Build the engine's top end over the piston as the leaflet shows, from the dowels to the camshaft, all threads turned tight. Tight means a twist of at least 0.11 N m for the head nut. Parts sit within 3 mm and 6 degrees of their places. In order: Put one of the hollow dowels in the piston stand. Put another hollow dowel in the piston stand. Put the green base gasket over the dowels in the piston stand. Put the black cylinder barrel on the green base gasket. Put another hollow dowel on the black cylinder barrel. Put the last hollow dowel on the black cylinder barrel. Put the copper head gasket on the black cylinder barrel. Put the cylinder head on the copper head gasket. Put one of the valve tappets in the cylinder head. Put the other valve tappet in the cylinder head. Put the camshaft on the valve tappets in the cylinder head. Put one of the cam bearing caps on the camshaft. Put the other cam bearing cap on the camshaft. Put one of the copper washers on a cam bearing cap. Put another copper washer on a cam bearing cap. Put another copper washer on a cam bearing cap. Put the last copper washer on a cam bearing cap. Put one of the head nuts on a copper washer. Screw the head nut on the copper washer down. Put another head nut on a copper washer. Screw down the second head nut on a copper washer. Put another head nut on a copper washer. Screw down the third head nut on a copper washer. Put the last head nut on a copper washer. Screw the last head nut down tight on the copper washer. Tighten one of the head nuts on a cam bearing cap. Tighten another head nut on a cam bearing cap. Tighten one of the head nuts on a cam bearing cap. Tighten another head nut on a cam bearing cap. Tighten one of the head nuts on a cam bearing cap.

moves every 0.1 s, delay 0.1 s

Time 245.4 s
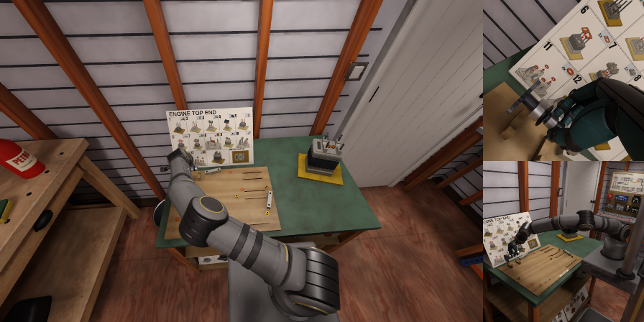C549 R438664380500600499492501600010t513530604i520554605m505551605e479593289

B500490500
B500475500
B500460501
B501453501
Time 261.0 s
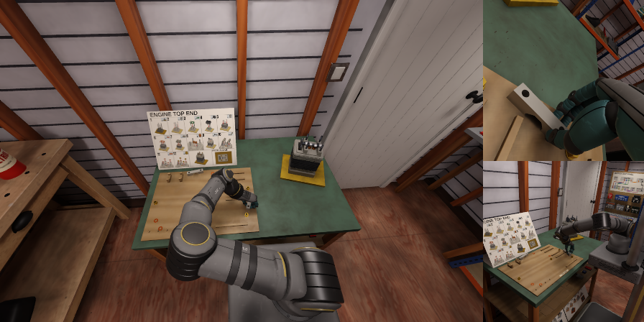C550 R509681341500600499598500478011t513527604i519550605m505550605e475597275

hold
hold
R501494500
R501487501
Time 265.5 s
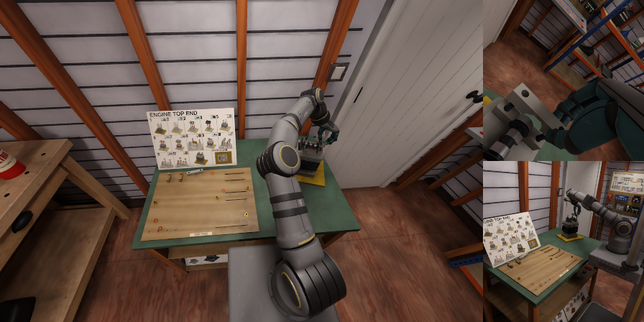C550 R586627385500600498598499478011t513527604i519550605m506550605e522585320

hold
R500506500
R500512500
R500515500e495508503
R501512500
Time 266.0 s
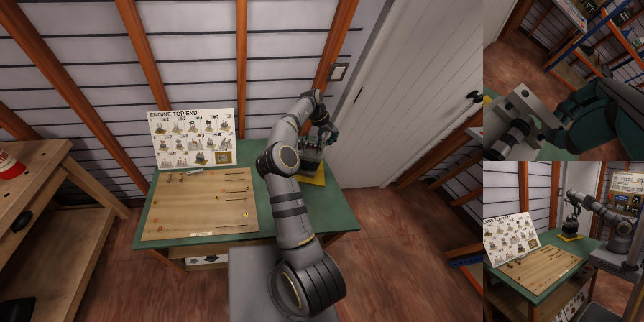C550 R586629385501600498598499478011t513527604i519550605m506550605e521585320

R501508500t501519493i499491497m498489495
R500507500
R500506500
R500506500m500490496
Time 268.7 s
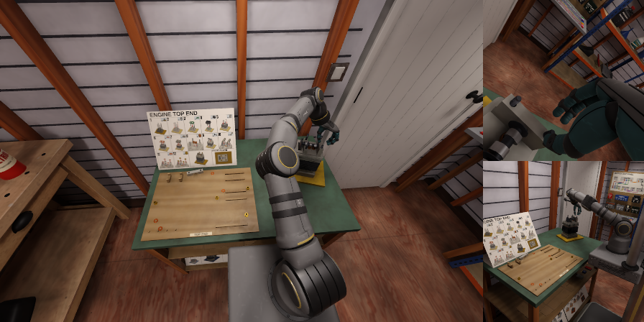C550 R588627386501600498597499478023t513521604i520557606m505557605e523586322

hold
hold
hold
R491496500500496500500t500497500i500503499m500503500
R479492500500491500500
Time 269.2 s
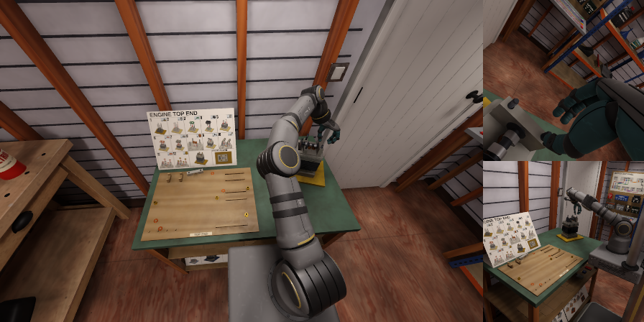C550 R588626386501600498597499478023t513521604i520557606m505557605e523586322

R463492501500484500500i500503500
R450496501500479500500
R439504502500474500500
R432511502500471500500e457487464
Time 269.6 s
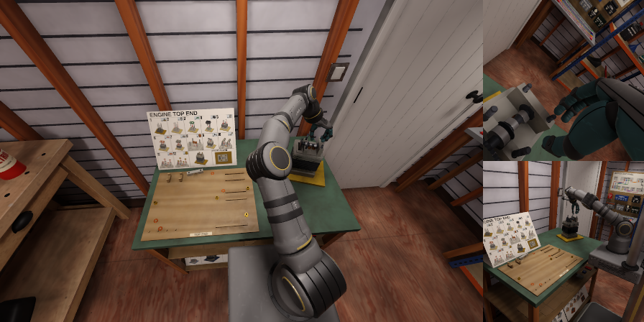C550 R577624386501600498600499493029t512519604i520560605m505560605e514581316

R429519502500469500500
R428523502500469500500
R429526502500469501500
R429526502500469501500
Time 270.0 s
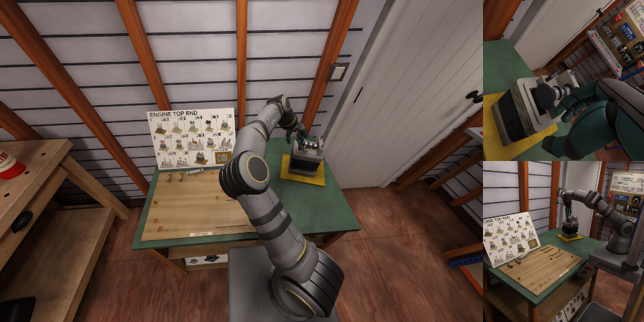C550 R551628386502600499595499530029t512519604i520560605m505560605e499576302

R429527502500469501500
R429526502500469501500
R430526502500470501500
R430526502500470501500
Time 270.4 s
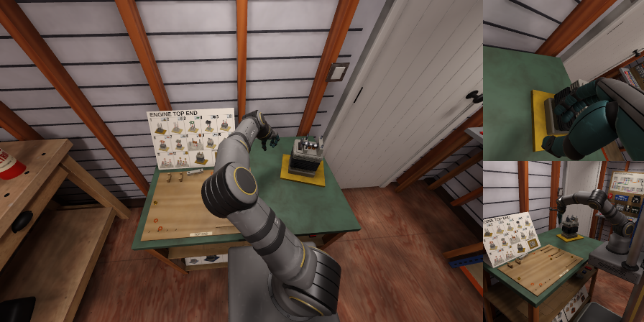C550 R525638387502600499577499563029t512519604i520560605m505560605e493574293

R430526502501470501500
R429526502500469501500
R429526502500469501500
R429526503500469501500
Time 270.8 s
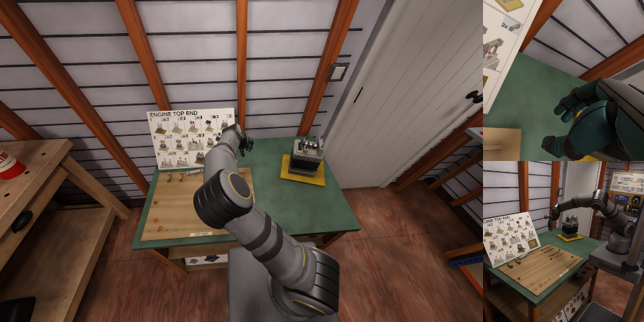C550 R500647387501600500549499587029t512519604i520560605m505560605e491574289

R430526503500469501500
R430526503500469501500e496514512
R431525502500470501500
R434525502500471501500
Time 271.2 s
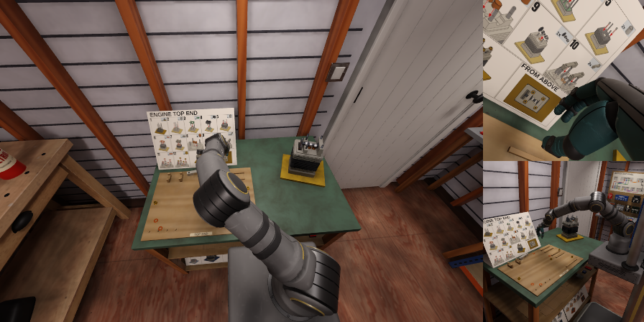C550 R475656388501600500514500599029t512519604i520560605m505560605e489577292

R441522502500474501500
R451519502500478501500
R468518502500485501500
R484517502500492501500
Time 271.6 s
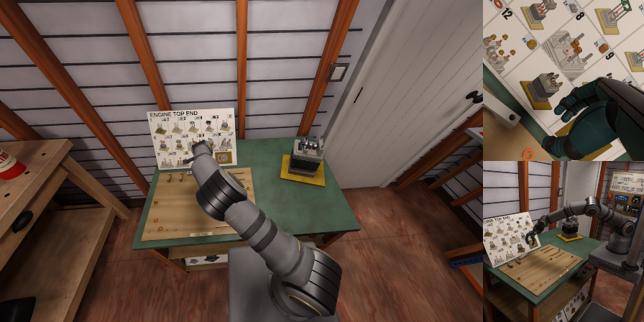C550 R455666390501600500482500598029t512519604i520560605m505560605e490585299

R496512501
R500506501
hold
hold
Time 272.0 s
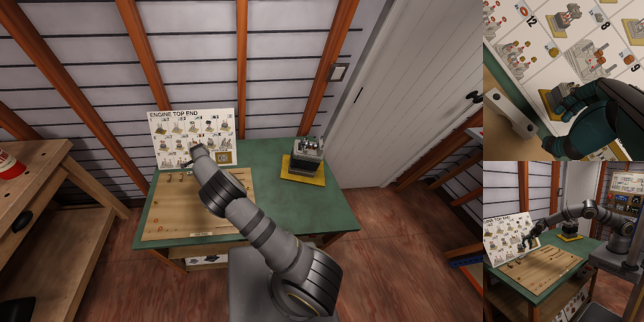C550 R451670390501600500475500597029t512519604i520560605m505560605e490589302

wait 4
R502499500
hold
hold
hold
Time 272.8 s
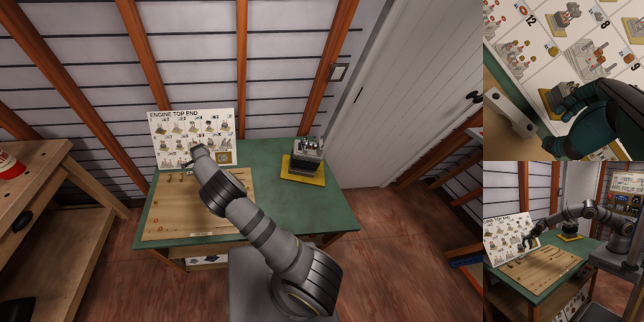C550 R451670391500600500475500597029t512519604i520560605m505560605e490589302

R495506498
R490512497
R486517496499499500500
R487517497
R492517497
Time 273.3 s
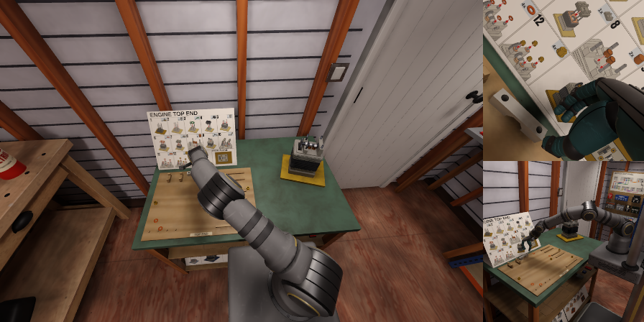C550 R448674390501600500475500597029t512519604i520560605m505560605e489592302

R497517498500500501500
R499513499
R501510500
R501505501
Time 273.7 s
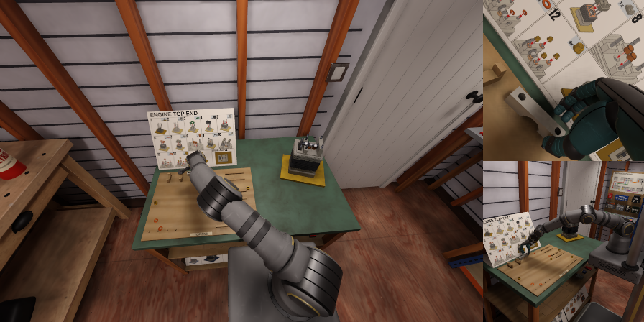C550 R446680389500600500474500597029t512519604i520560605m505560605e488596303

hold
hold
hold
Rt500505500i500495500m500495500
hold
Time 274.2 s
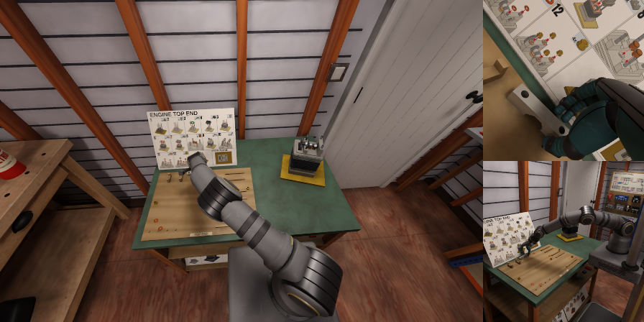C550 R446681389500600500474500597029t512519604i520560605m505560605e488597303

Rt500505500i500494500m500495500
Rt500504500i500494500m500495500
Rt500503500i500494500m500495500
Rt500503500i500494500m500495500
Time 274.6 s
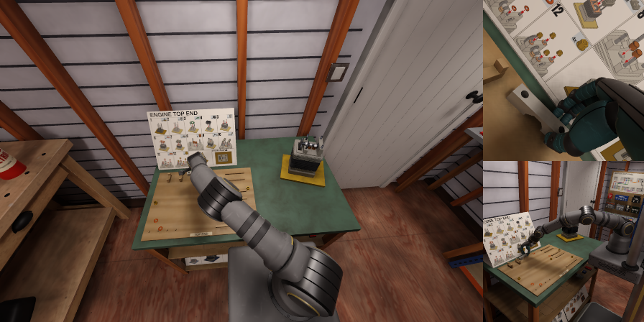C550 R446681389500600500474500597017t513524604i520554606m505554605e488597303

Rt500499500i500499500m500495500
Rt500503499i500497499m500499499
Rt501512497i499494498m500496498
Rt502520494i499491497m500494497
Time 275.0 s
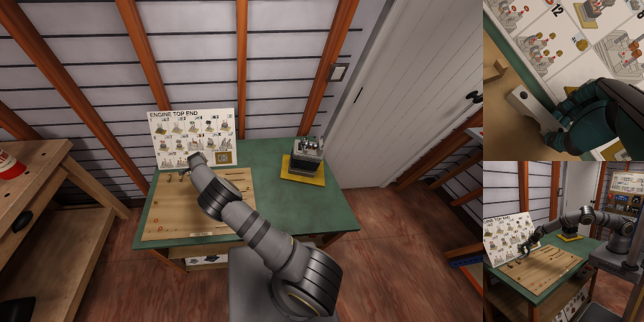C550 R446681389500600500474500597014t513524605i520550606m505550606e488597303

Rt502521493i498490496m499492496
Ri498489496m499490496
hold
hold
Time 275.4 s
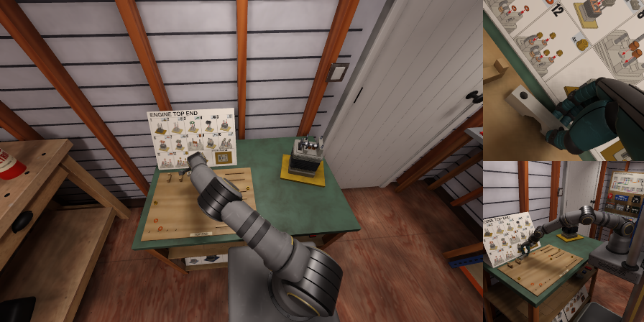C550 R446681389500600500474500597011t512527604i520550605m505550605e488597303

R501494500t503520492
R501487500
R503481500500501500500
R509478500500504500500
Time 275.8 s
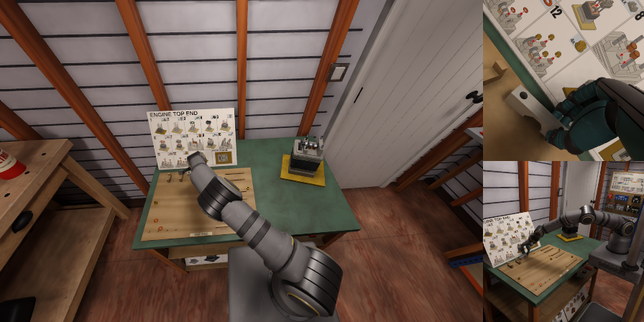C550 R446680389500600500474500597011t513527604i520550606m505550605e488596303

R523477500500510500500
R537476500500517500500
R554475500500525500500
R564472500500530500500
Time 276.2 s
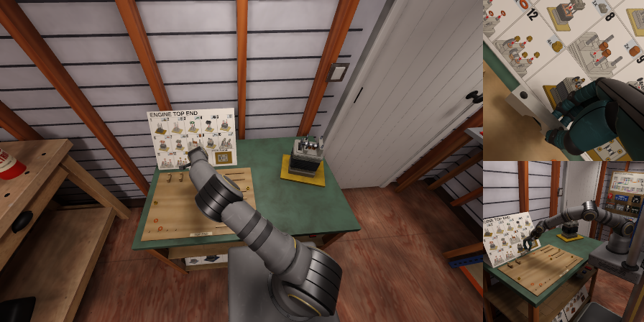C550 R452672389500600500484500599011t513527604i520550606m505550605e488590300

R570470500500533499500
R572469501500534499500
R572469501500534499500
R572469501500534500500e500494493
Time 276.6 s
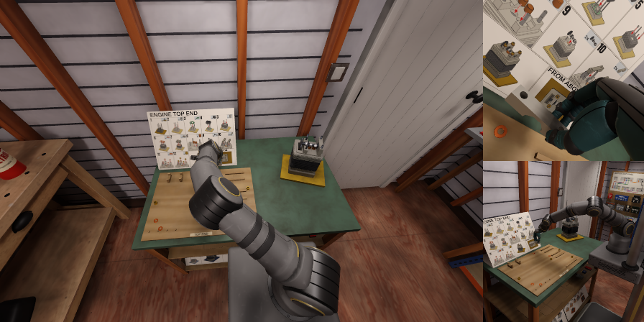C550 R475662389500600500521500598011t513527604i520550606m505550605e488583293

R573469501499535499500
R573469500499535499500
R573469501499535499500
R573469500500534499500
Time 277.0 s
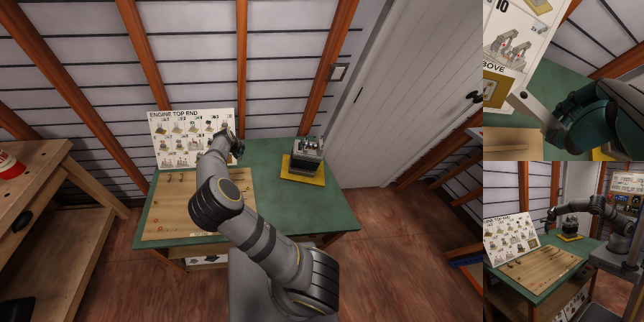C550 R500651389500600499559500581011t513527604i520550606m505550605e488580292

R572469501500534499500
R573470501500534499500
R573470501500534500500
R573470500500534500500
